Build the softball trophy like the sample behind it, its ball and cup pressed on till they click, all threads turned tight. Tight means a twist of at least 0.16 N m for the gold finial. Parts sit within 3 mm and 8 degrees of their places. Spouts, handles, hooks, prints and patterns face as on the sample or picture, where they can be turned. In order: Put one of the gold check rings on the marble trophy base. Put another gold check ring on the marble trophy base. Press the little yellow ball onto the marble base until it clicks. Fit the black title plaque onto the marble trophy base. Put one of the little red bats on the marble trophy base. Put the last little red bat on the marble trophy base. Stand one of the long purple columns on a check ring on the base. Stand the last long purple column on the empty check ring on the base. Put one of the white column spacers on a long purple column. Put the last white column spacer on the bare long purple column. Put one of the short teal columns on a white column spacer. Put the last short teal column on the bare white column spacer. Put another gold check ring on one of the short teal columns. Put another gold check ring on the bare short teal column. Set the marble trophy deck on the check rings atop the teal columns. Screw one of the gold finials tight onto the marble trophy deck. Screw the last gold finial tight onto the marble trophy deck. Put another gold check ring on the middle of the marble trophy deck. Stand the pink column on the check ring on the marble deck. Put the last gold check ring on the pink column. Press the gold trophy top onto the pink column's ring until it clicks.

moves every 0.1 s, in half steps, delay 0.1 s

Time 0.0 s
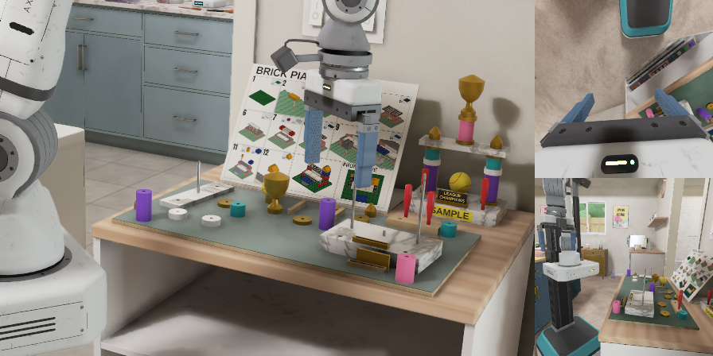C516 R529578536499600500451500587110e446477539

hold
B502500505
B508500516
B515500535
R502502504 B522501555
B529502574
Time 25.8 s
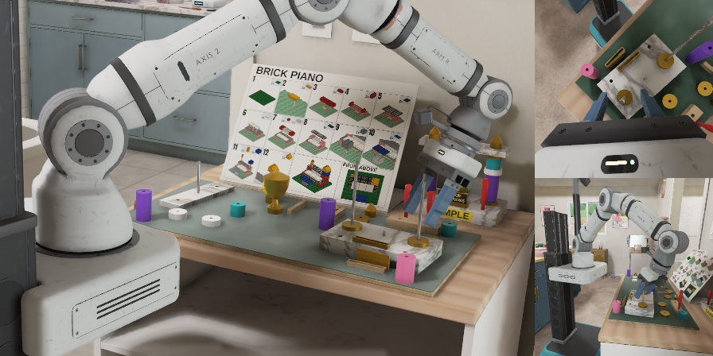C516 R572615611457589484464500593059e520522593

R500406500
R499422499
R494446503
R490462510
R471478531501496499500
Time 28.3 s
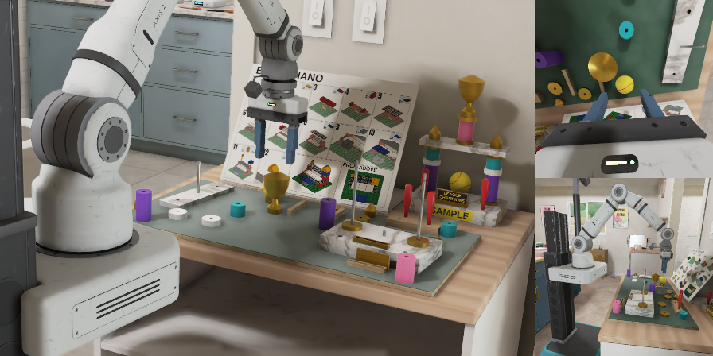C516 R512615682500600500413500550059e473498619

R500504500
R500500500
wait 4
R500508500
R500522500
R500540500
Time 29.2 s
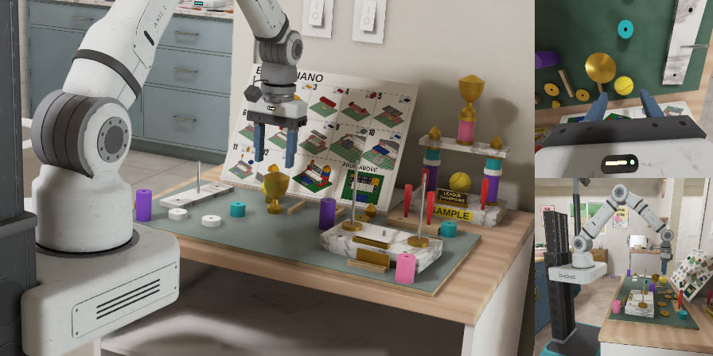C516 R512617682500600500413500550059e474499620

R500552500
R500552500
R500542500
R500528500
R500518500501500499500
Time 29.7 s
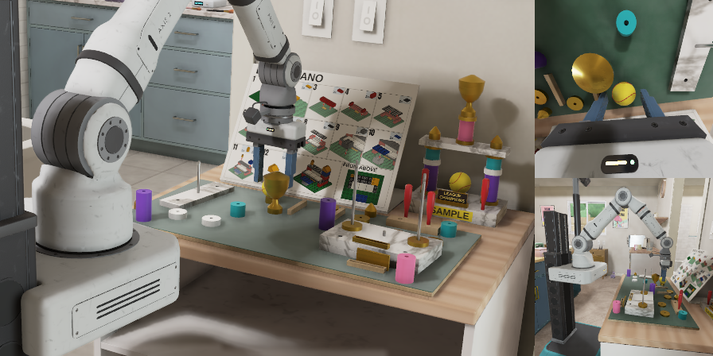C516 R512628682499600500413500550059e477504625

R499510499
hold
hold
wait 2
R500498500500500500475
hold
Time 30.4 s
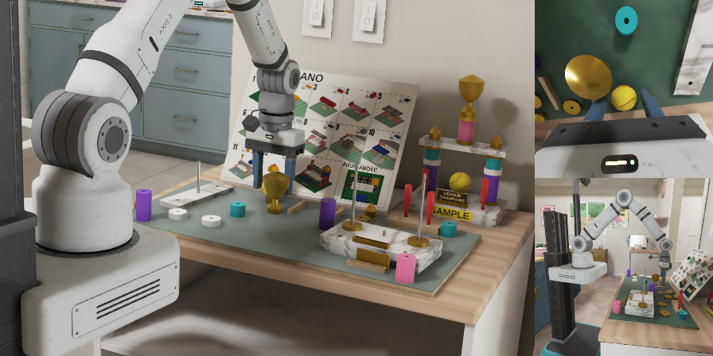C516 R512630682500600500413500550059e477505626

hold
R501500499
hold
R500500500
hold
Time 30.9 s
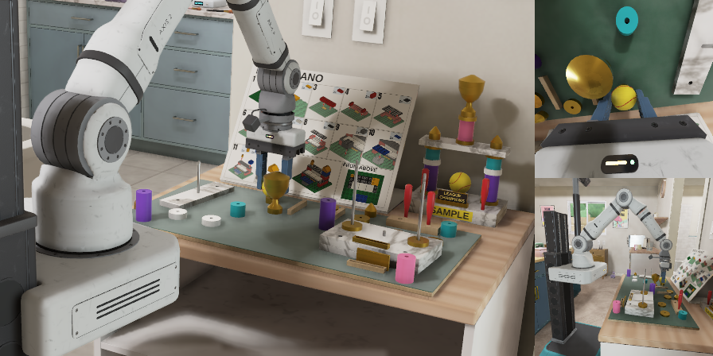C516 R512630682500600500413500550042e477505625

hold
R500486500
R500468500
R500436500
R500414497
R504398493500498500500
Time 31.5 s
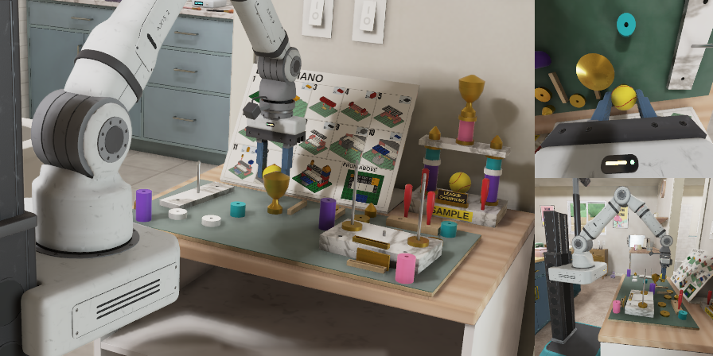C516 R512622682500600501413500550042e476502623

R508398486500492500500
R522406471500482500500
R534416458497472500500
R544432445497466500500
R546444442500462500500
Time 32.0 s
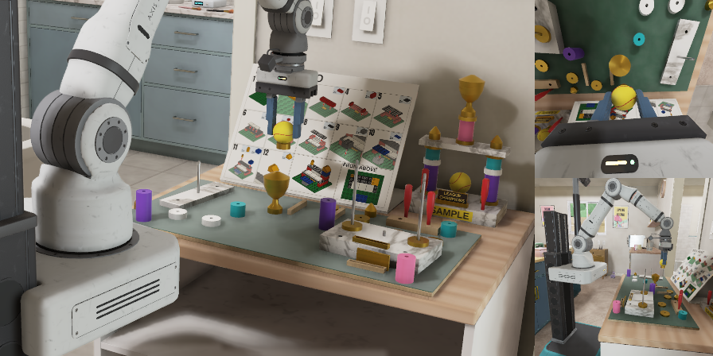C516 R517598675500600500407500537042e471491611

R549456436500460500500
R552462433499460499500
R553472432499460499500
R553476432499460499500
R555482431500458500500
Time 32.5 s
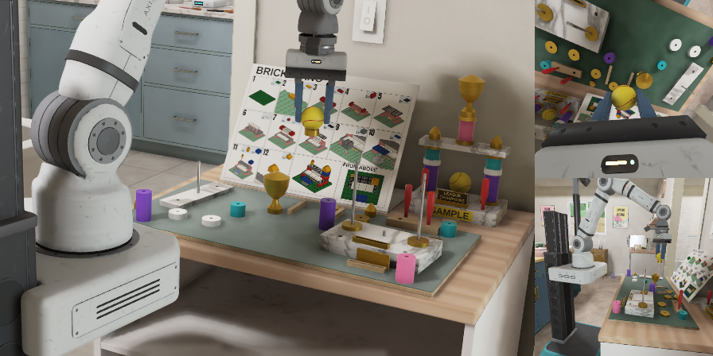C516 R530588659500600500400500503042e472486600

R557484430500458500500
R557490428499460499500
R557494428500460497500
R556502429499460499500
R557506430499460499500
